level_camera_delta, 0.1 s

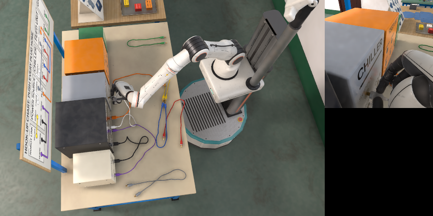R -269 1574 708, -52 85 -9, -17 0 99, 0, tips 25 51 155, 26 80 157, 9 64 88, -15 61 79, -32 60 72. Base. Camera 1683, 2 93 38, 100 -3 0

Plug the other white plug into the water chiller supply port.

R497499498500500500500t503518491i503482489m500500500r500501499l501500500 B500500500
